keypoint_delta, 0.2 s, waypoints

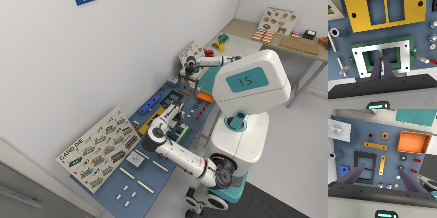R 196 896 995, 0 100 0, 83 0 -55, 128. L 81 932 614, 0 100 0, 55 0 83, 9. Base. Camera 1896, 1 75 66, 100 -2 0

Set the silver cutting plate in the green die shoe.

R500499501 L501540500493500492503500508 B500500500
